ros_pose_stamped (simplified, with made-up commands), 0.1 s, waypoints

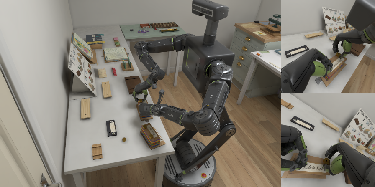R 401 -47 81, 0 0 -100, 95 -31 0, 26, tips 14 26 124, 24 67 125, 6 67 125, -10 40 62, -21 39 56. L 379 40 78, -28 -65 -71, -91 41 -2, 0, tips 17 -41 124, 24 -51 125, 6 -46 120, -10 -41 61, -22 -40 55. Base. Camera 636 999 927, -18 -78 -60, -98 21 1
right_pose: {position: {x: 0.4012, y: -0.0475, z: 0.0815}, orientation: {x: 0.809, y: 0.587, z: 0.001, w: 0.000}}
right_gripper: {position: 0.0257}
right_thumb: {thumb_x: 0.0142, thumb_y: 0.0264, thumb_z: 0.1242}
right_index: {index_x: 0.0240, index_y: 0.0671, index_z: 0.1251}
right_middle: {middle_x: 0.0059, middle_y: 0.0670, middle_z: 0.1250}
right_ring: {ring_x: -0.0098, ring_y: 0.0399, ring_z: 0.0620}
right_little: {little_x: -0.0210, little_y: 0.0386, little_z: 0.0561}
left_pose: {position: {x: 0.3789, y: 0.0401, z: 0.0784}, orientation: {x: 0.499, y: -0.779, z: 0.212, w: 0.316}}
left_gripper: {position: 0.0000}
left_thumb: {thumb_x: 0.0165, thumb_y: -0.0415, thumb_z: 0.1238}
left_index: {index_x: 0.0240, index_y: -0.0508, index_z: 0.1254}
left_middle: {middle_x: 0.0056, middle_y: -0.0457, middle_z: 0.1197}
left_ring: {ring_x: -0.0103, ring_y: -0.0410, ring_z: 0.0607}
left_little: {little_x: -0.0217, little_y: -0.0403, little_z: 0.0547}
base: {forward: 0.0000, left: 0.0000, turn_left: 0.000}

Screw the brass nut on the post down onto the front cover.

right_pose: {position: {x: 0.4017, y: -0.0475, z: 0.0815}, orientation: {x: 0.673, y: 0.740, z: 0.001, w: 0.000}}
right_gripper: {position: 0.0262}
right_thumb: {thumb_x: 0.0141, thumb_y: 0.0266, thumb_z: 0.1242}
right_index: {index_x: 0.0240, index_y: 0.0672, index_z: 0.1251}
right_middle: {middle_x: 0.0059, middle_y: 0.0664, middle_z: 0.1248}
right_ring: {ring_x: -0.0099, ring_y: 0.0394, ring_z: 0.0642}
right_little: {little_x: -0.0212, little_y: 0.0392, little_z: 0.0573}
left_pose: {position: {x: 0.3761, y: 0.0443, z: 0.0636}, orientation: {x: 0.506, y: -0.778, z: 0.208, w: 0.309}}
left_thumb: {thumb_x: 0.0165, thumb_y: -0.0455, thumb_z: 0.1223}
left_index: {index_x: 0.0231, index_y: -0.0479, index_z: 0.1248}
left_middle: {middle_x: 0.0060, middle_y: -0.0503, middle_z: 0.1245}
left_ring: {ring_x: -0.0097, ring_y: -0.0405, ring_z: 0.0614}
left_little: {little_x: -0.0213, little_y: -0.0403, little_z: 0.0545}
base: {forward: -0.0002, left: 0.0000, turn_left: 0.000}
